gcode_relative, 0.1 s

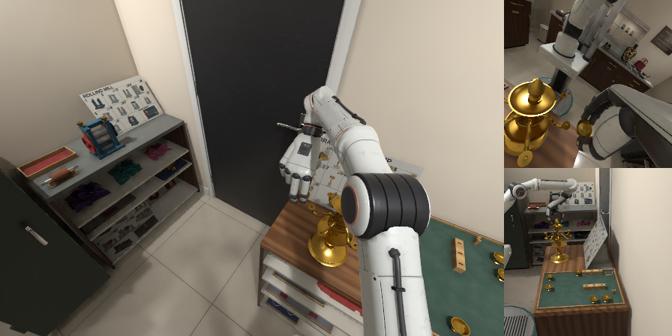R 526 321 1036, 0 -5 -100, -100 -2 0, 35, tips 21 38 177, 34 95 178, 9 94 178, -14 61 80, -31 60 72. Base. Camera 13 203 1591, 63 40 -67, 53 -85 0

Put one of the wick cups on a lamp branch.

G91 G1 X-0.8 Y-4.9 Z-0.1 A-0.3 B0.5 C0.0 S20.3
